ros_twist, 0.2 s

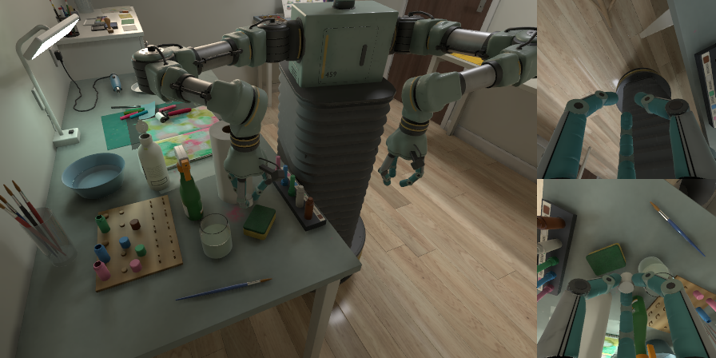R 452 -353 157, 0 -1 -100, 16 -99 1, 17, tips 0 -17 146, 15 9 146, -14 8 146. L 428 43 138, -1 0 -100, 24 -97 0, 28, tips 0 22 147, 19 -11 147, -19 -11 146. Base. Camera 970 -395 648, -75 14 -64, 18 98 0

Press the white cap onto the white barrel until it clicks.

right_twist: {linear: {x: -0.103, y: 0.252, z: -0.020}, angular: {x: 0.03, y: 0.02, z: -0.05}}
right_gripper: {position: 0.002}
right_thumb: {thumb_x: 0.000, thumb_y: 0.000, thumb_z: 0.000}
right_index: {index_x: 0.000, index_y: 0.000, index_z: 0.000}
right_middle: {middle_x: 0.000, middle_y: 0.000, middle_z: 0.000}
left_twist: {linear: {x: 0.000, y: 0.000, z: 0.000}, angular: {x: 0.00, y: 0.00, z: 0.00}}
left_gripper: {position: 0.028}
left_thumb: {thumb_x: 0.000, thumb_y: 0.000, thumb_z: 0.000}
left_index: {index_x: 0.000, index_y: 0.000, index_z: 0.000}
left_middle: {middle_x: 0.000, middle_y: 0.000, middle_z: 0.000}
cmd_vel: {linear: {x: 0.000, y: 0.000}, angular: {z: 0.00}}
